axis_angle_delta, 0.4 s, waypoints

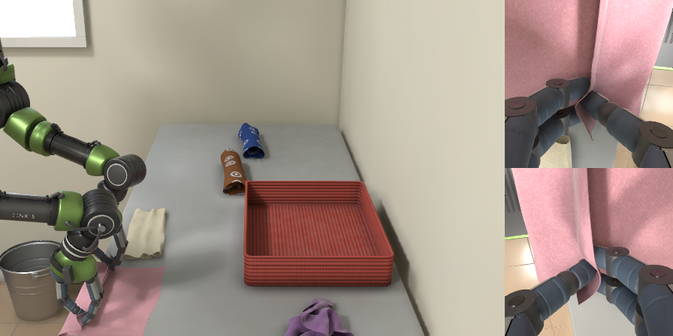R 338 -110 830, 9 0 -100, 100 -1 9, 0, tips 0 -2 144, 12 4 147, -12 3 147. L 348 103 830, 9 0 -100, -100 2 -9, 0, tips 0 2 145, 12 -6 147, -12 -5 147. Base. Camera 677 -1199 1587, 0 93 -37, 100 0 0

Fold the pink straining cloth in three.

right position: 0.8 -0.1 -0.7; rotation: 0.00 1.00 0.01 3.2; thumb: 0.0 0.8 -0.6; index: 0.0 -0.8 -0.5; middle: 0.0 -0.7 -0.5
left position: 0.9 0.1 -0.7; rotation: 0.02 1.00 -0.01 3.2; thumb: 0.0 -0.9 -0.7; index: 0.0 0.9 -0.6; middle: 0.0 0.8 -0.5
base: 0.0 0.0 0.0
